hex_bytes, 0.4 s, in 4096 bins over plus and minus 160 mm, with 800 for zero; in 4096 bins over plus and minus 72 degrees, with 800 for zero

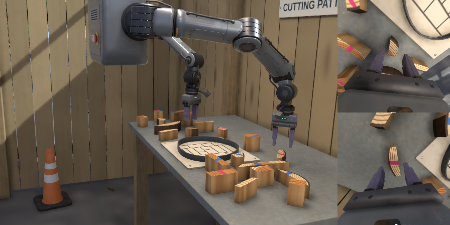R 466 426 1394, 0 100 0, -93 0 37, 53. L 119 416 1777, 0 100 0, -68 0 -73, 50. Base. Camera 520, 0 21 98, 100 -1 0

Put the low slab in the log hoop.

8008008008008008006F97FD7FB85580080080077B800800800
